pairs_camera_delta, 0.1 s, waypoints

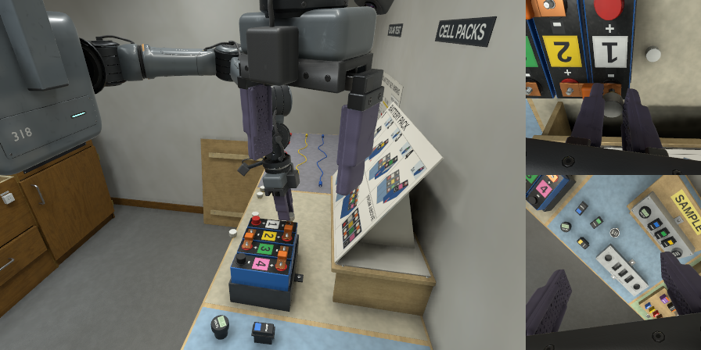R 35 -15 271, 5 86 50, 73 31 -61, 94. L 60 97 739, 19 91 38, 39 -42 82, 22. Base. Camera 563, -2 -89 -45

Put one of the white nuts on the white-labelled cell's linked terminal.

R: position x=+0 y=+0 z=+0 | L: position x=+0 y=-1 z=-1 rotation rx=-0.1 ry=-0.1 rz=+0.1 grip=-7 | base forward=+0 left=+0 turn_left=+0.0
